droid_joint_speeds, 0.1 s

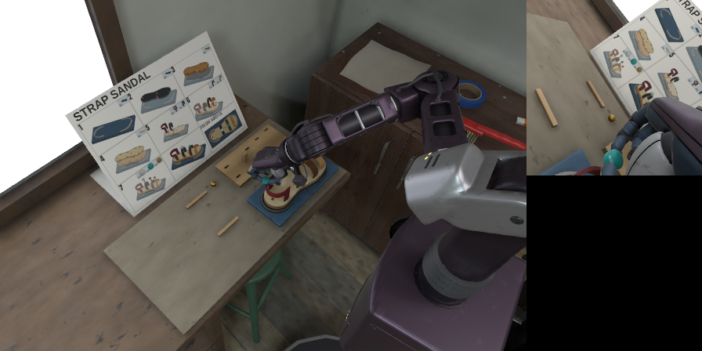R joints 65 74 -86 127 42 -52 53, 430 -221 115, -1 0 -100, 96 26 0, 6, tips 14 25 91, 15 51 92, 6 37 56, -8 35 50, -18 34 45. Torso joints 733. Base. Camera 137 290 960, 30 -50 -81, -84 -54 3

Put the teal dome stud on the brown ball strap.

[-0.09, 0.63, 0.09, 0.00, 0.11, 0.18, 0.14, 0.97, 0.000, 0.000, 0.000, 0.000, 0.000, 0.000, 0.000, 0.000, 0.000, 0.000, 0.000, 0.000, 0.000, 0.000, 0.000, 0.000, 0.000, 0.000, 0.00]
